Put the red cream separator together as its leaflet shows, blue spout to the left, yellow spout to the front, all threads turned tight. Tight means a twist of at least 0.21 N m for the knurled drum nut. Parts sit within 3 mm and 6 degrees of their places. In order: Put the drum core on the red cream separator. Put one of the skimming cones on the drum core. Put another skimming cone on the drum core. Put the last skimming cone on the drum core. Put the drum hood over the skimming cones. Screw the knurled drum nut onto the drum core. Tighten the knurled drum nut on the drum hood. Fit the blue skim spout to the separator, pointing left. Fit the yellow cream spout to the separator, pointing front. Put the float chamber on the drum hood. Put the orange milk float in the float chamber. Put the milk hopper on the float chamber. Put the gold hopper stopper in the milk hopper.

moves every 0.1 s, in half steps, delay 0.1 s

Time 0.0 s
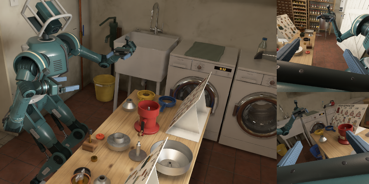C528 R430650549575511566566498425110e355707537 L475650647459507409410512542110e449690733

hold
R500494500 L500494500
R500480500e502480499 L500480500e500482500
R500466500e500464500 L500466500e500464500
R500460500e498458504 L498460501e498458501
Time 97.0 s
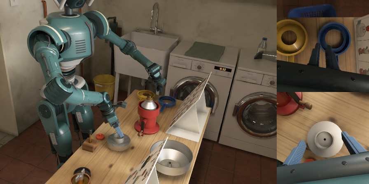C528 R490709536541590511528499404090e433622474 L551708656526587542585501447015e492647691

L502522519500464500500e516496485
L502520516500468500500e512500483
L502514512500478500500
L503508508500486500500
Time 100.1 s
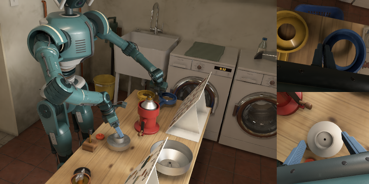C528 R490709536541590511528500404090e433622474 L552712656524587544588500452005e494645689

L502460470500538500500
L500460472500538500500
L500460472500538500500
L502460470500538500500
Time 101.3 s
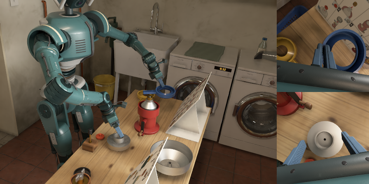C528 R490709536541590511528500404090e433622474 L552687636548587511521501402005e495632699

L498458468499538498500
L498460468500538500500
L498460468498540501500
L498462468498540501500
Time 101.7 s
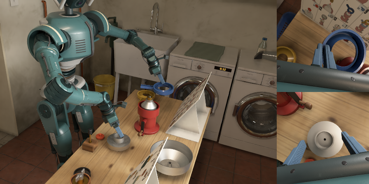C528 R490709536541590511528499404090e433622474 L552678630550587497492501400005e495628701

L497464467500538500500
L495468465500538500500
L495470465497538500500
L495474465498538501500
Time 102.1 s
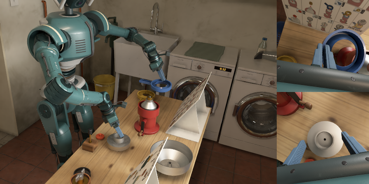C528 R490709536541590511528499404090e433622474 L551671623546587483464501407005e496626701

L494476464500538500500
L494480461500538500500
L493484459497538500500e513492490
L493488459498538501500
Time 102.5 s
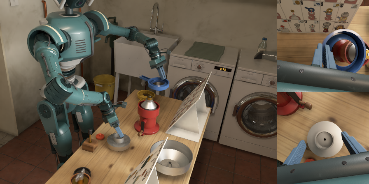C528 R490709536541590511528499404090e434622474 L550666615539587471439501421005e499625699

L493490459500538500500
L492492458500540500500
L492496458500540500500
L491500456497538500500
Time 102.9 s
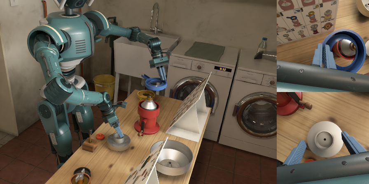C528 R490709536541590511528499404090e433622474 L548665606529587461419501442005e502625694

L492504455498538501500
L491506453500538500500
L491508453500538500500
L491510453500538500500
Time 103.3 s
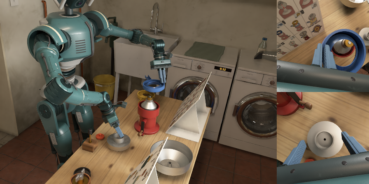C528 R490709536541590511528499404090e433622474 L547666596517587454406501467005e506628687

L490512455500538500500
L490512455500538500500
L491510453500540500500
L491512456500540500500
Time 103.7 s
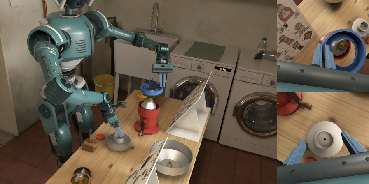C528 R490709536541590511528499404090e433622474 L545668586503587451400501495005e510630678

L492518461500536500500
L493532465500530500500
L495546471500524500500
L496552482
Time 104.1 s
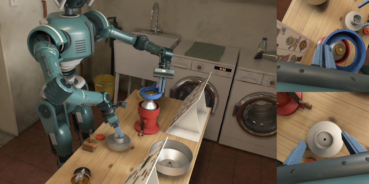C528 R490709536541590511528499404090e433622474 L543674578490587452402501521005e512633669

L498548494498504501500
L498530501
L500510500500500500500
hold
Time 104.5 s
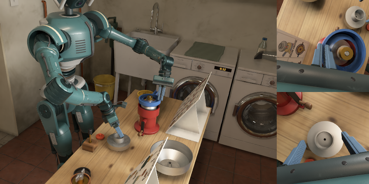C528 R490709536541590511528499404090e433622474 L543682576488587452403500524005e511635667

hold
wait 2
L498498501
hold
hold
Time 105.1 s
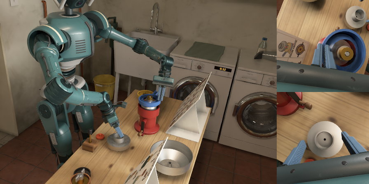C528 R490709536541590511528499404090e433622474 L543682576489587452403501524005e511635667

hold
L500512500505500506500
L500524500510500513500
L500532500509500511500
L500532500505500503500
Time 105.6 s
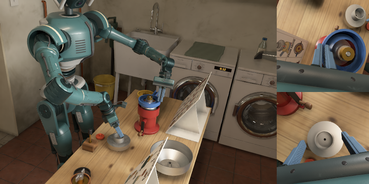C528 R490709536541590511528499404090e433622474 L543686576484588456403494524005e512636664

L501522502
hold
hold
hold
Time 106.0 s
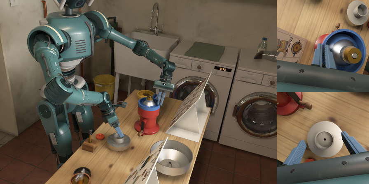C528 R490709536541590511528499404090e433622474 L543689577484589457403494524005e512637663

L498500501500500500510
L498500501500500500508
hold
L500500500
hold
